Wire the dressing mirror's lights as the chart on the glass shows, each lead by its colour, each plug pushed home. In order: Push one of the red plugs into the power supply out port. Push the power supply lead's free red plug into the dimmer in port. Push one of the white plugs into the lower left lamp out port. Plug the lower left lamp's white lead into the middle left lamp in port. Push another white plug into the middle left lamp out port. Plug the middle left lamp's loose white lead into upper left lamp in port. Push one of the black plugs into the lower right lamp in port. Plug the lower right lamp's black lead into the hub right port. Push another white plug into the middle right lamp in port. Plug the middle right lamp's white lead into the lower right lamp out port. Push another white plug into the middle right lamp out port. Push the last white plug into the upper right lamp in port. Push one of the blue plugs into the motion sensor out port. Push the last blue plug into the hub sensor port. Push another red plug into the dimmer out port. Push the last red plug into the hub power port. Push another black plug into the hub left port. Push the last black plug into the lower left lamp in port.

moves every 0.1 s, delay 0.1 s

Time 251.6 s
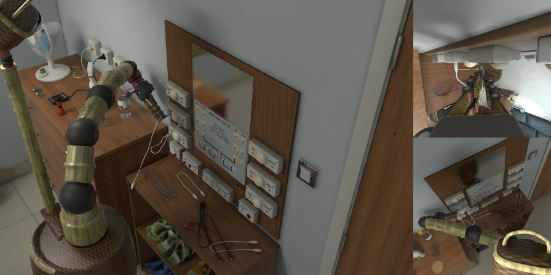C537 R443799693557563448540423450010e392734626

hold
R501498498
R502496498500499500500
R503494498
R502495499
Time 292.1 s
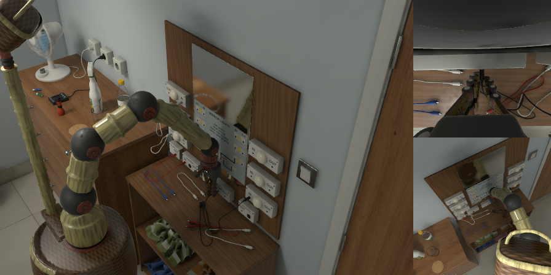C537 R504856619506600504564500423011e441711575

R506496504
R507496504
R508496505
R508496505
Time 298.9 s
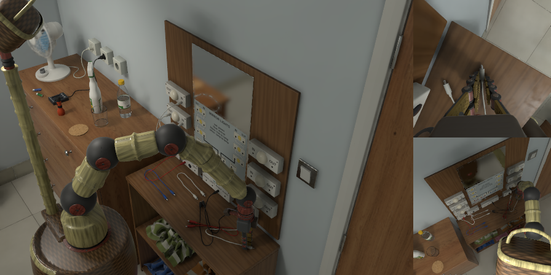C537 R539872557505600498466500406011e465726547

hold
hold
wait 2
R500486499
R501473497
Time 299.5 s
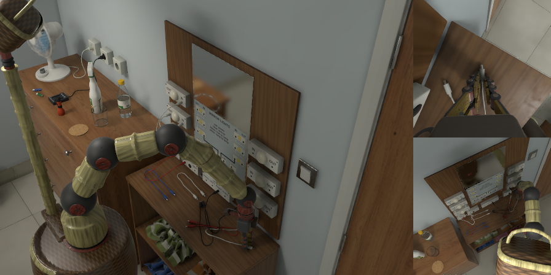C537 R538872557505600498466500406010e465726547

R506458491
R510453483
R520457470
R527468459
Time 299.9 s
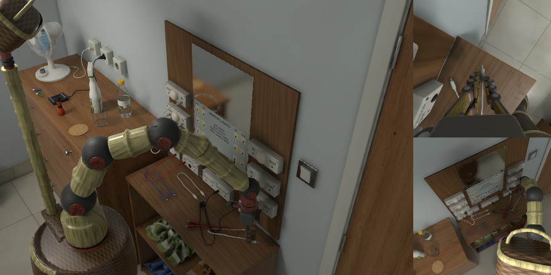C537 R542855551506600498466500406010e460717544

R532482451500500500500
R533492448
R531500447
R530502447
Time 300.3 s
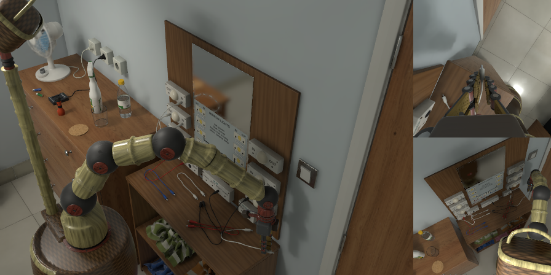C537 R556849530505600499466501406010e465719534

R528502446
R525499444
R516489445
R505477448
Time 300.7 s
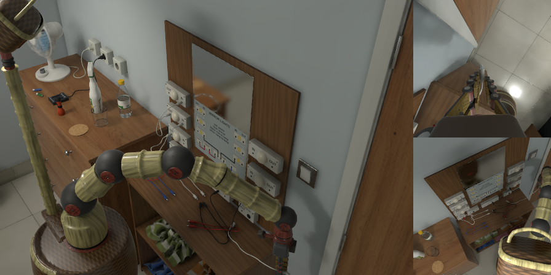C537 R568850506505600499466500406010e473729522

R490462458498497498500
R478456470496492497500
R477467479490482495500
R482485486484472493500
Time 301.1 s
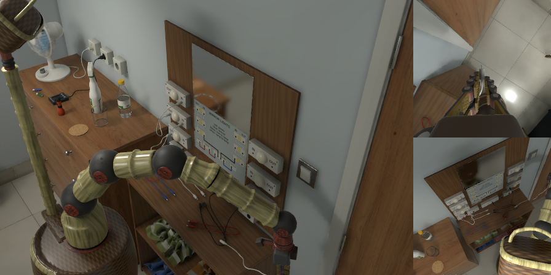C537 R563835489509599495474498403010e466722514

R488500500480468494500
R490502515479468495500
R487495531480472496500
R482484542483477497500
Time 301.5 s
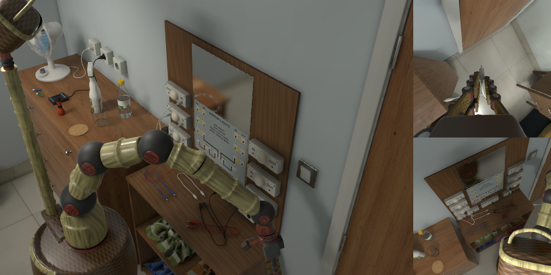C537 R558834491524594475517471406010e457712521

R479477548486481499500
R479475549488485500500
R480474549489487501500
R480474550490489501500
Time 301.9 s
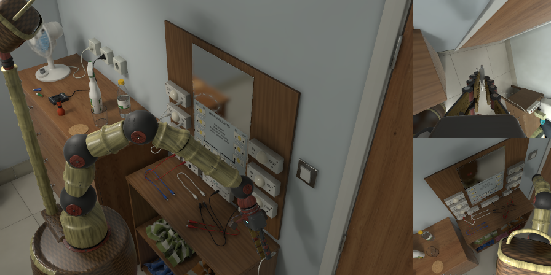C537 R550825511535587464540452422010e444703534

R480474551492491501500
R479474552494493501500
R478474553495495501500
R478474554496496501500
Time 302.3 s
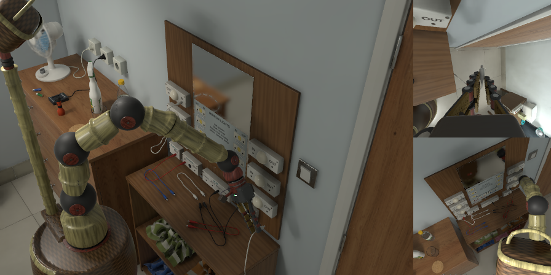C537 R542814533539582459549443434010e433697544

R479475555
R480476555
R482478555
R485480552
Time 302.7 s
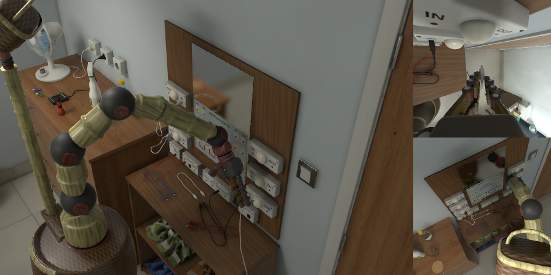C537 R534804556540581457551441437010e425692552

R489484546
R493488538
R499492528
R503495519
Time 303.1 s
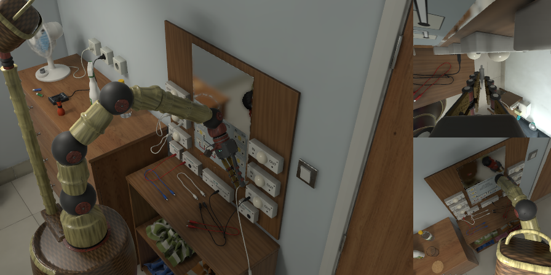C537 R530797576540581457551442437010e423692559

R503498509
hold
hold
hold
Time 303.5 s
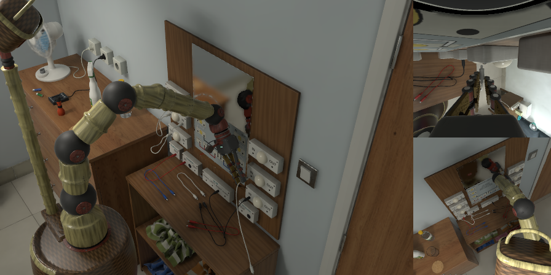C537 R531797579540582458551442437011e424693561

hold
hold
R500499499
hold
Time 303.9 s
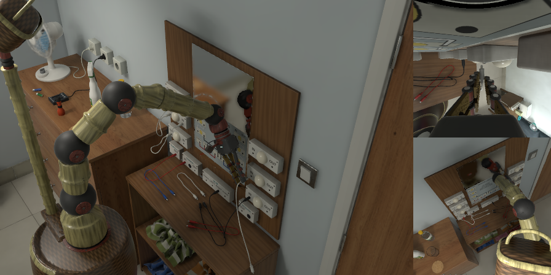C537 R531797579540582458551442437010e424692561

hold
hold
R500498500500499501500
R502498501
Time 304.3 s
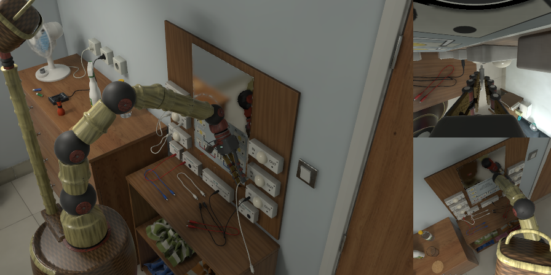C537 R531797579540582458552442437010e424692560

R504498502499499500500
R504498502499499500500
R503498502
R503498502
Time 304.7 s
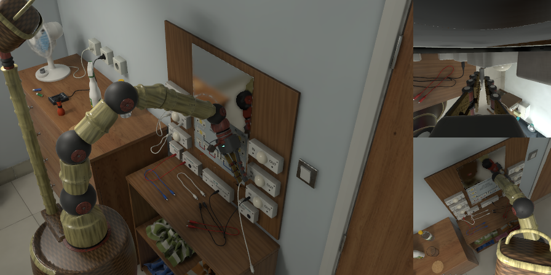C537 R533797580539582458553442438010e426693561

R503498502
R504498503501500499500
R505497504
R506497505501499499500
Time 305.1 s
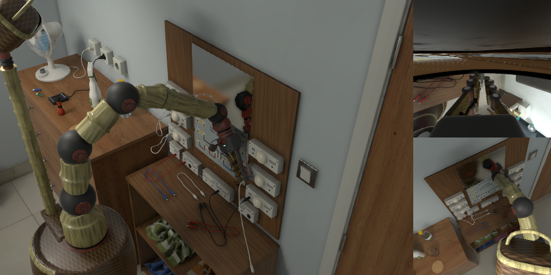C537 R534797581539582458553442438010e427694562

R506497506
R506497505
R504497504
hold
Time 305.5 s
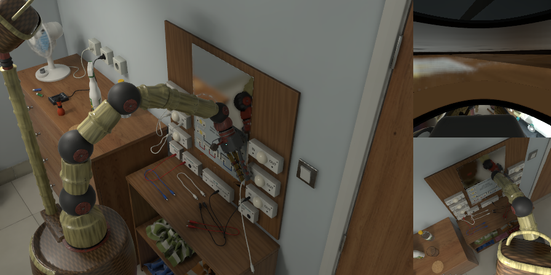C537 R536797581539582457553442438011e429695563

hold
R501497501500499499500
R499497499500500500500
R499498498500500500500
R498498498500500500513
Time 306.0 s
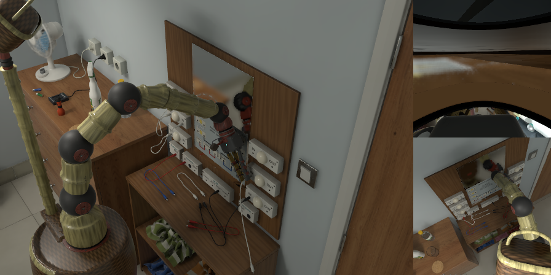C537 R536797582539582457553442438010e429695563

hold
hold
hold
hold
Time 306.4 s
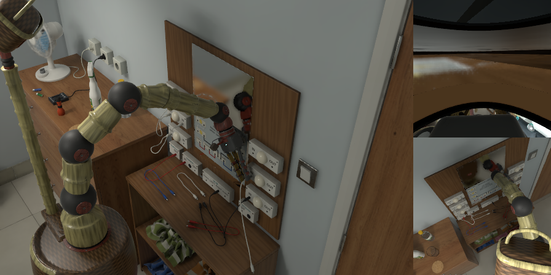C537 R535797581539582457553442438016e428694563

hold
R498497499
R491489499
R484479497501501500500
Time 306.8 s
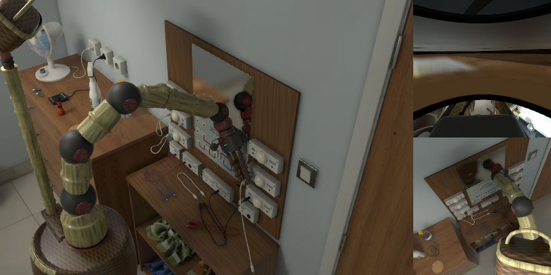C537 R535797581538582457553442438024e428694563

R478475486506505500500
R477477472512510502506
R484488464518516504500
R493499464522521505500
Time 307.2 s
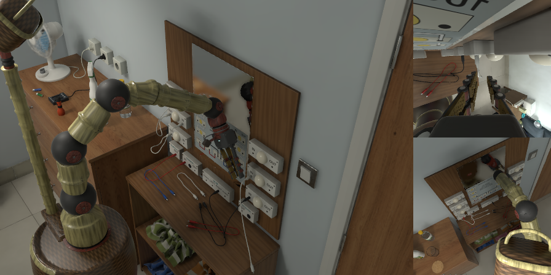C537 R527789576535585462549448430024e418688556

R500509466523524507500
R503514469523525508500
R504518472521526510500
R505521473519526511500
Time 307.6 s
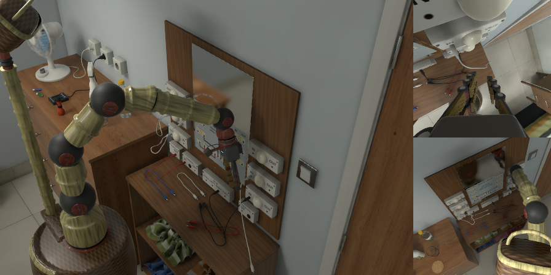C537 R525792561518597484524480405024e420686546

R508525475517524512500
R509529476516523513500
R510531478514523514500
R511533479512522514500
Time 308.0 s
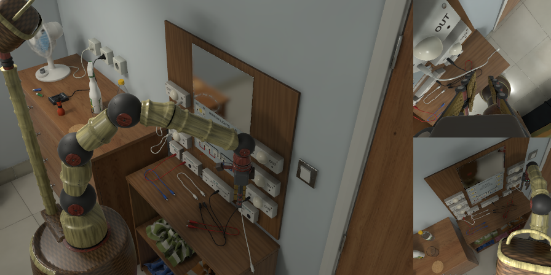C537 R529803551498600508488507401030e435692539

R512535480511521514500
R512536480510520515500
R513537480509519516500
R513538481508518516500
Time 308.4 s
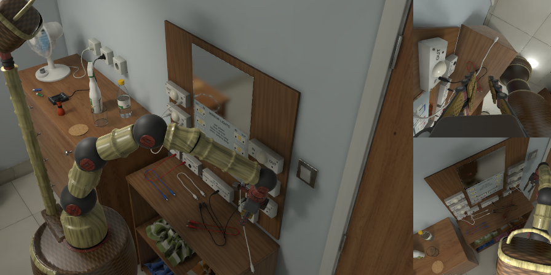C537 R535818542481594528455517412030e454707529

R513539481507517516500
R513540481506516517500
R513541482505514517500
R513543482504513516500
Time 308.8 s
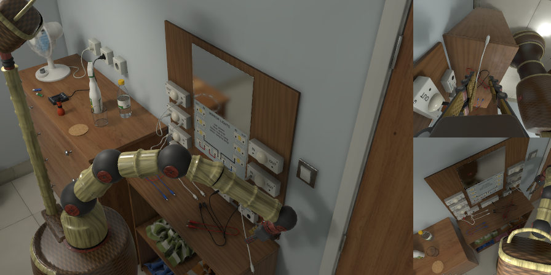C537 R541836533467583545430511429030e472729518

R511542485503511514500
R508540487503509511500
R505536492502507508500
R502532495501504506500
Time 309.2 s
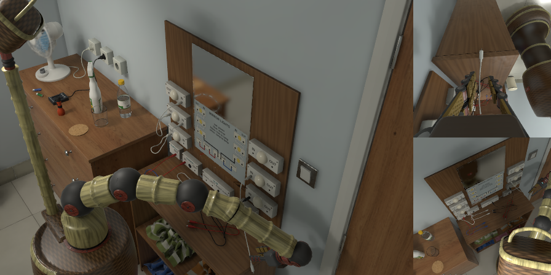C537 R547856525458571556418496443030e485763508

R499524501500502503500
R496517505
R496507504
hold
